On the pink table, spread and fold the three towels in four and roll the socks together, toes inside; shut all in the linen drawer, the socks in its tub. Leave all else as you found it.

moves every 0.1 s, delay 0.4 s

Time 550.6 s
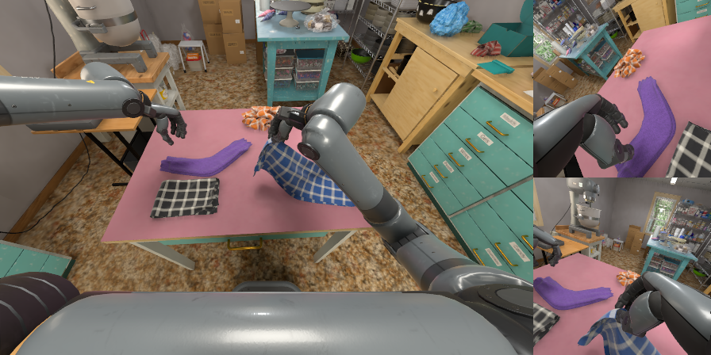C554 R502583347457590502489493599000t517545620i525559624m506559624r487554621e580601279 L422597366494599487463486408029t517476623i526430625m506430625r485430621e382514273 E500554

hold
hold
hold
R502499504500503500500
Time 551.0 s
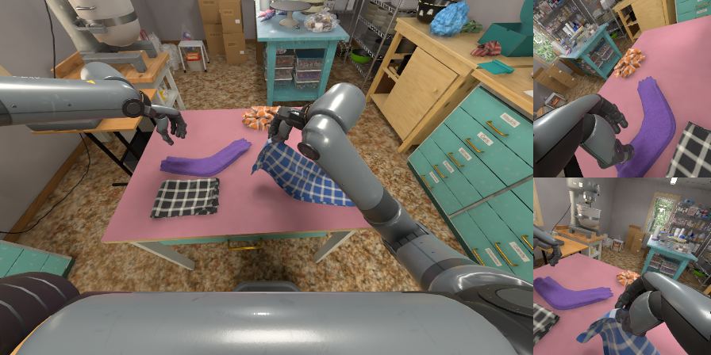C554 R502583347457590502489493599000t517545620i525559624m506559624r487554621e580601279 L422597366494599487463486408029t517476623i526430625m506430625r485430621e382514273 E500554

R504498509501505500500
R506498514501508500500
R508498518500510500500
R509497521500512500500
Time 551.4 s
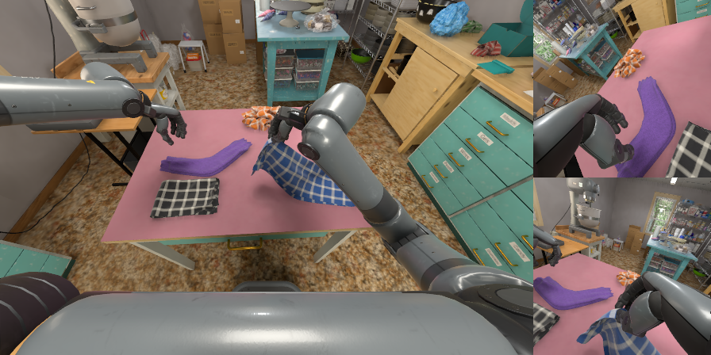C554 R503583348457590503491493599000t517545620i525559624m506559624r487554621e580601280 L422597366494599487463486408029t517476623i526430625m506430625r485430621e382514273 E500554

R509496523500513500500
R508497522500512500500
R508498519501511499500
R506498514501508499500
